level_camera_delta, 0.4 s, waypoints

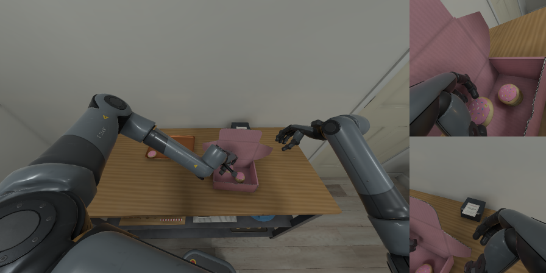R 345 452 408, -47 88 -10, 4 13 99, 40, tips 17 19 124, 26 75 125, 6 75 124, -15 75 121. L 113 599 377, -1 100 0, -62 -1 -79, 30, tips 17 -15 108, 27 -78 109, 6 -45 63, -14 -43 56. Base. Head 18 45. Camera 696, 0 71 71, 100 0 0

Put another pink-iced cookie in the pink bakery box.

R500500500500500500501t500500500i500500500m500500500r500500500 L500562500500500500485t502493499i499507498m500500500r500500500 B500500500
